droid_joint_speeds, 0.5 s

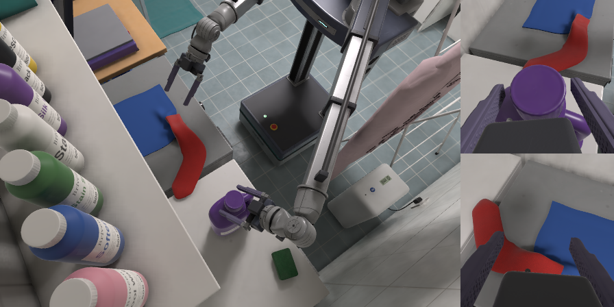R joints -17 89 109 0 -42 0, 792 56 1100, 71 22 -67, 29 -96 0, 80. L joints 34 231 236 52 -100 -97, 842 475 1115, 29 -74 -60, -93 -37 0, 80. Torso joints 770. Camera 975 641 1963, -23 -32 -92, -83 55 2

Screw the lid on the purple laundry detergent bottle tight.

[0.00, 0.000, 0.000, 0.00, 0.00, 0.00, 0.00, 0.01, -0.087, -0.087, 0.06, 0.76, 0.56, 0.00, 0.000]
